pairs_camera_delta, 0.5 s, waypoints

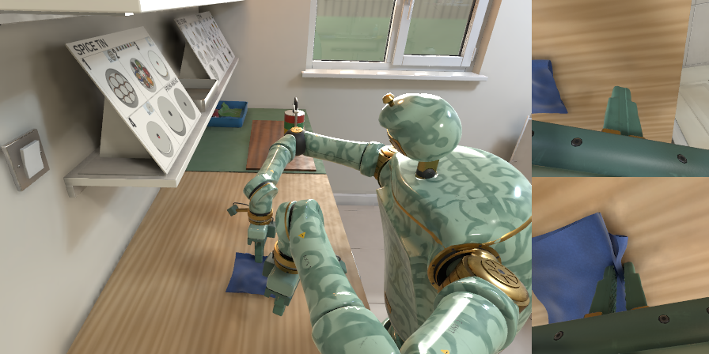R -19 230 975, -2 92 39, 18 -38 91, 11. L 27 259 670, -15 87 47, -37 39 -84, 0. Base. Camera 676, 2 -88 -47

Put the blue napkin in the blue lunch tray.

R: position x=-1 y=+4 z=-3 rotation rx=-0.3 ry=+0.0 rz=+0.0 grip=-9 | L: position x=+0 y=+0 z=+0 | base forward=+0 left=+0 turn_left=+0.0
